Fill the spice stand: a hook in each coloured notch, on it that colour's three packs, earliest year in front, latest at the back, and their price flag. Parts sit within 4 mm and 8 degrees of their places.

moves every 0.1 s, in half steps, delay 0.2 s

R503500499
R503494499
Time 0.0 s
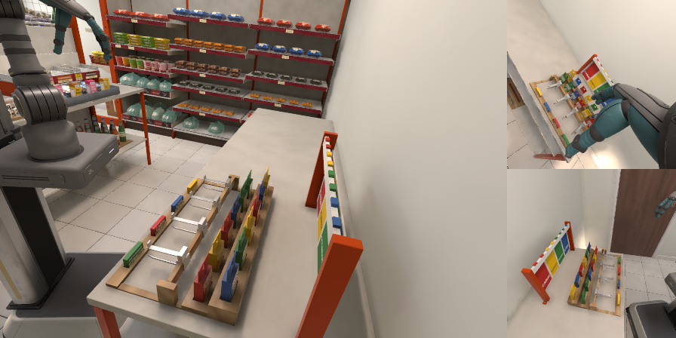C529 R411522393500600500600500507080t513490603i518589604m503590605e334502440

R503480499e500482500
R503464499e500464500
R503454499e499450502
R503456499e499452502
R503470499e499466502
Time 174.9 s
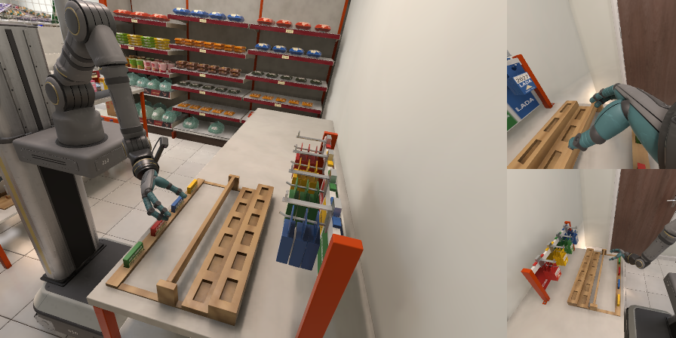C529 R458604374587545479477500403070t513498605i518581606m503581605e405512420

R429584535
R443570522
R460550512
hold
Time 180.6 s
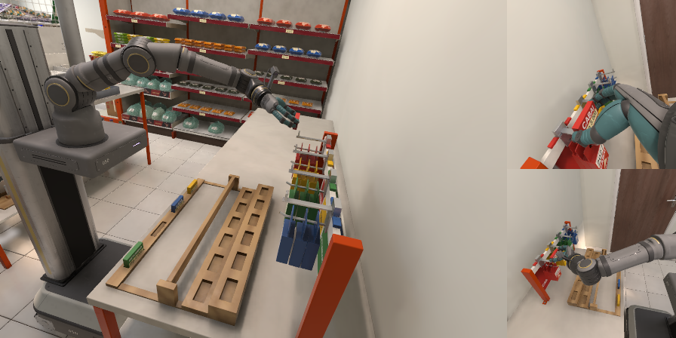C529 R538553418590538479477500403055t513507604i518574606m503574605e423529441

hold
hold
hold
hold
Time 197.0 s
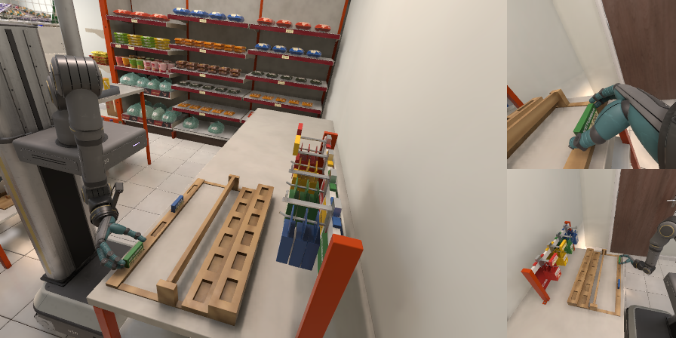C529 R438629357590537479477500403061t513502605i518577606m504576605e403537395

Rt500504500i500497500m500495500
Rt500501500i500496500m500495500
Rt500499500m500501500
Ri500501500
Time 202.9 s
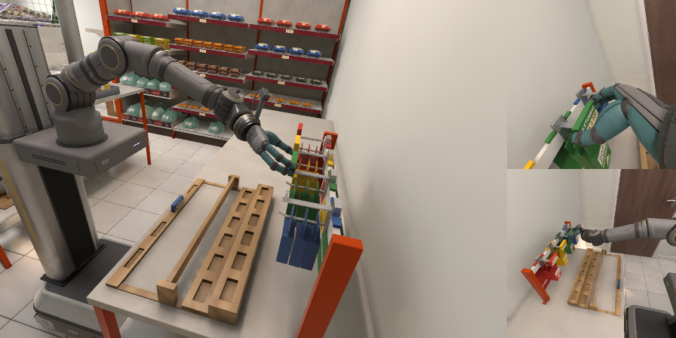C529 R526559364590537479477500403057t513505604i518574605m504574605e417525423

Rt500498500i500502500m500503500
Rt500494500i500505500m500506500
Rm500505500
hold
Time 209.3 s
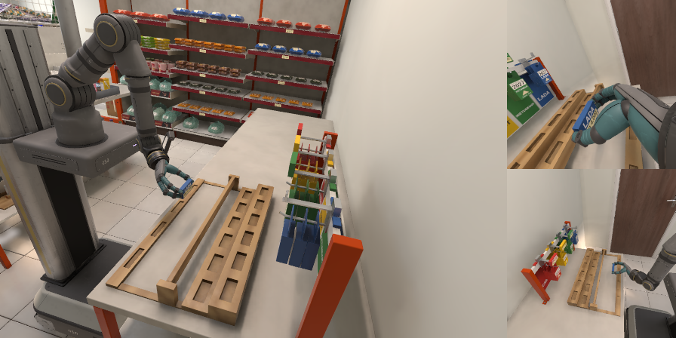C529 R464601394590537479477500403055t513507605i518574605m504575605e409511432

R578410405
R578410405
R578410405
R578410405
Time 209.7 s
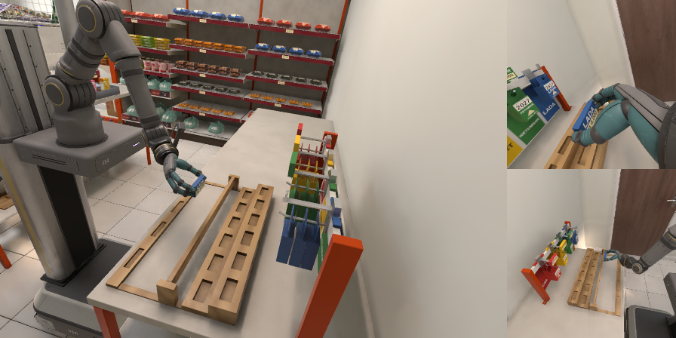C529 R476588379590537479477500403055t513507605i518574605m504575605e402506430

R578410407
R578410407
R578412407
R577412404
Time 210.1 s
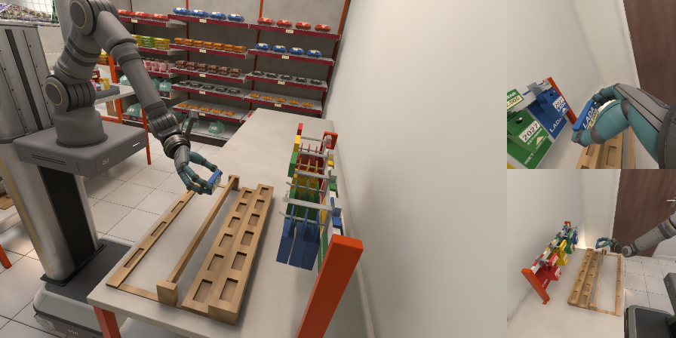C529 R488574364590538479477500403055t513507605i518574605m504575605e401505428

R578412405500500500500
R580416407
R585422414
R593438432
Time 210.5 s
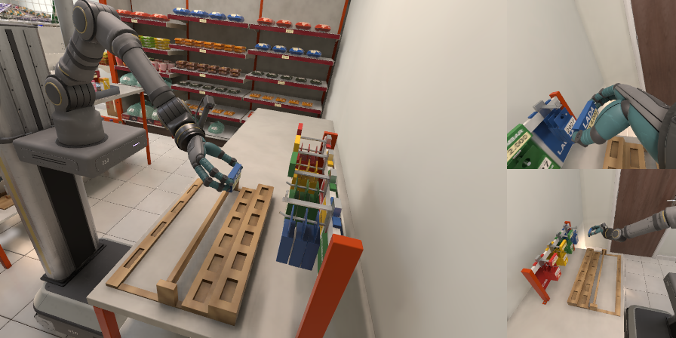C529 R499561349590538478476500403055t513507605i518574605m504575605e405510425

R601456451
R595476468
R580492475
R551506482
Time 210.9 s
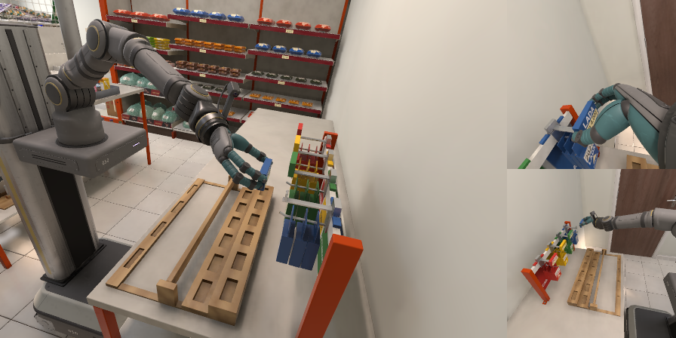C529 R514552339590538479477500403055t513507605i518574605m504575605e413522418

R526512489
R509512495
hold
hold
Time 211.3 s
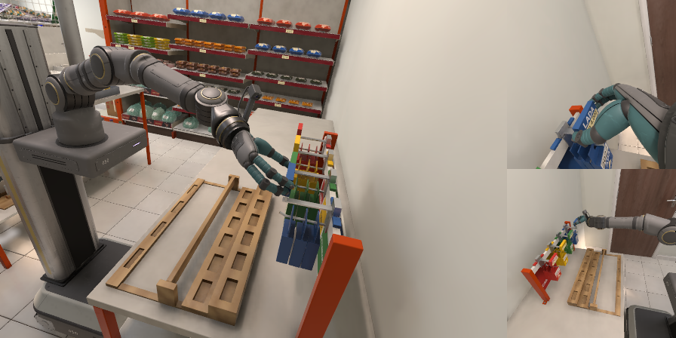C529 R520553337590538479477500403055t513507605i518574605m504575605e416531413

hold
hold
R500502500499500497500
R499506502
R499510502
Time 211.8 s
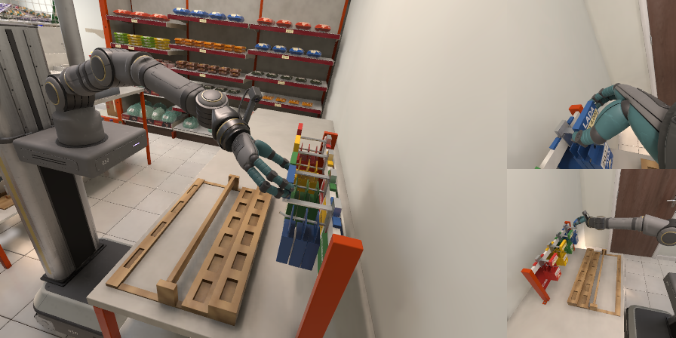C529 R520554337590538479477500403055t513507605i518574605m504575605e416531413

R500512500
R500512500501500498500
R500512500
hold
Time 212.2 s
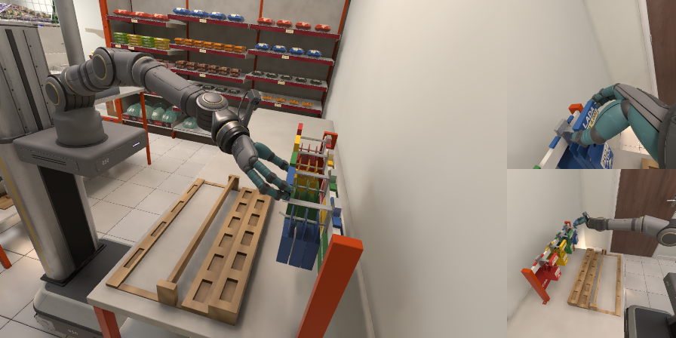C529 R520556337591537479477500403055t513507605i518574605m504575605e417531414

hold
R498502499
hold
hold
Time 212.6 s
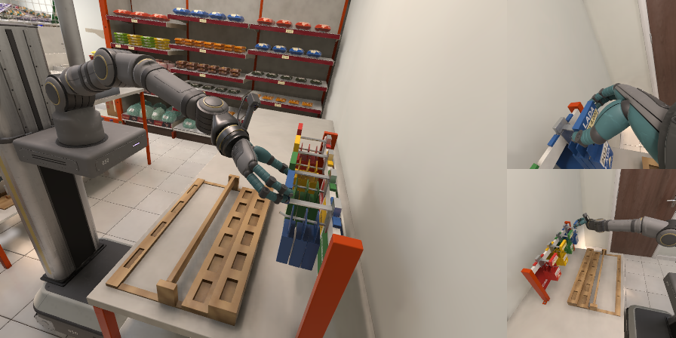C529 R520557337591536479477500403055t513507605i518574605m504575605e417532414

hold
R500508500
R500516500t500511500i499493500m500496500
R500518500t500504500i500498500m500499500
R500514500t500499500i500501500m500501500
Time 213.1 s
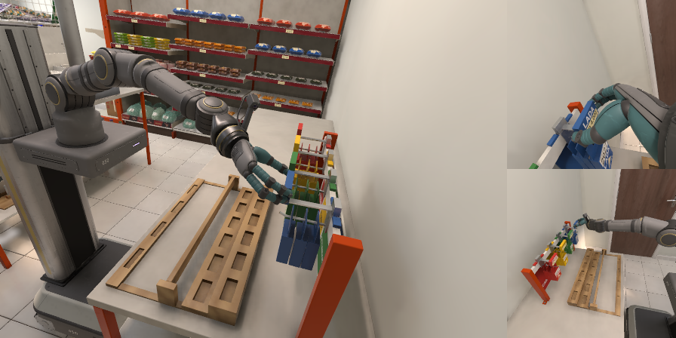C529 R520557337591536479477500403055t513507605i518574605m504575605e417532414

Rt500499500i500502500m500501500
Rt500498500i500502500m500502500
Rt500498500i500502500m500503500
Rt500493500i500505500m500506500
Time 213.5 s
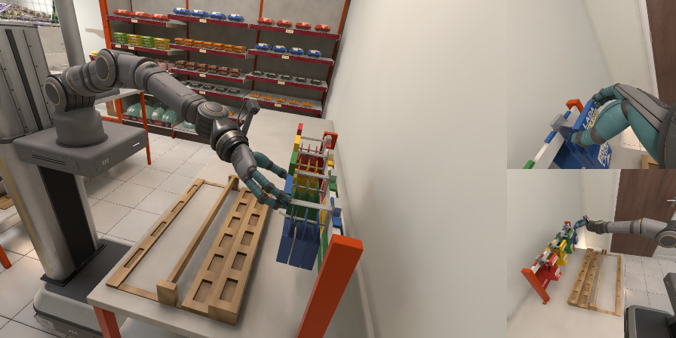C529 R520560337591536479477500403059t513505605i518576605m504576605e418532415

Ri500504500m500504500
hold
hold
hold
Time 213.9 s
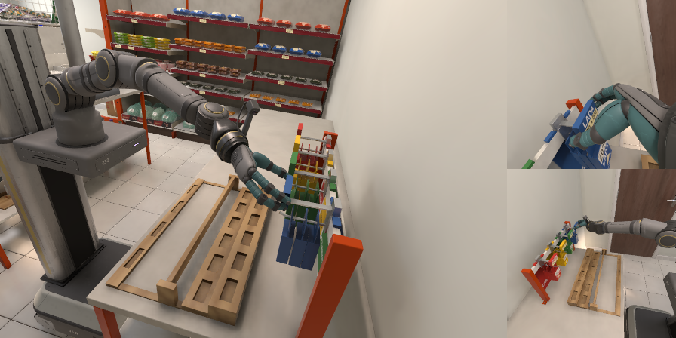C529 R520560337591536479477500403070t513498605i518581605m503581605e418532415

R481496505
R456492512
R425490525
R401490535
R386498555
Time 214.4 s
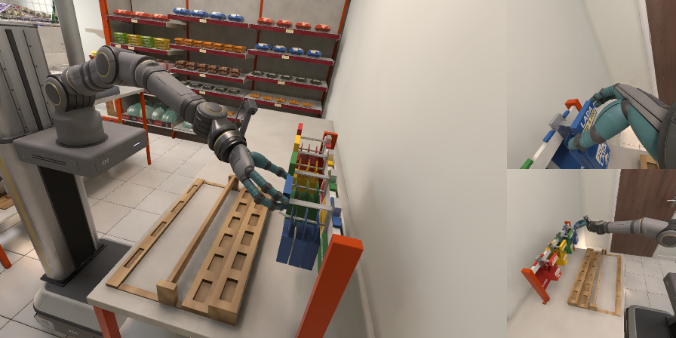C529 R517559338591536479477500403071t513497605i518581605m503581605e417526420

R381504572
R387510590
R396510593
R414508581
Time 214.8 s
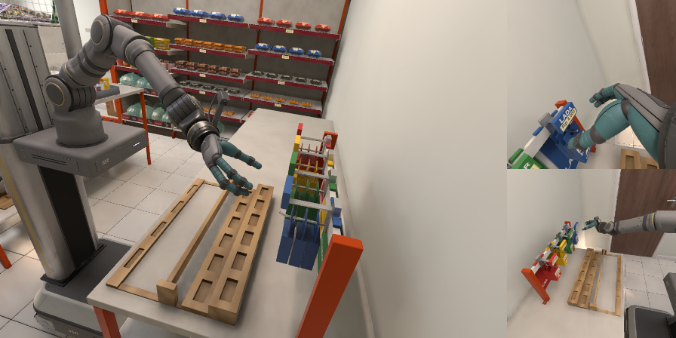C529 R500559346591536478476500403071t513497605i518581605m503581605e406510428

R435506562
R461504538
R481502520
hold
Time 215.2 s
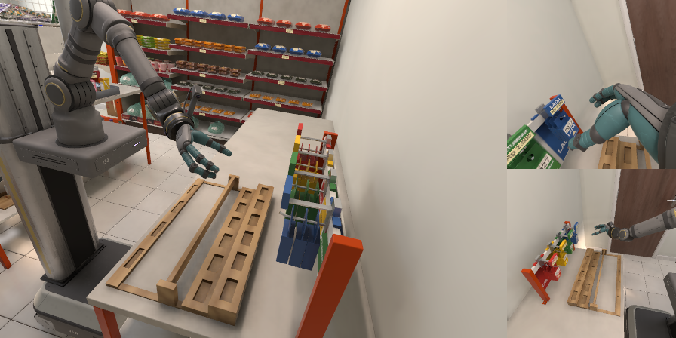C529 R487560359591536478477500403071t513497605i518581605m503581605e397501432

hold
hold
hold
hold
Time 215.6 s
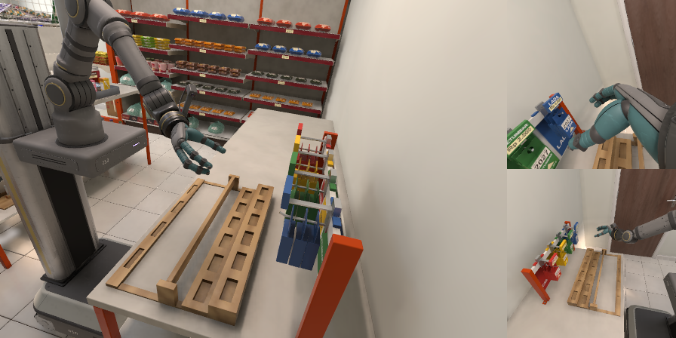C529 R486560361591536479477500403071t513497605i518581605m503581605e396501433

hold
hold
hold
hold
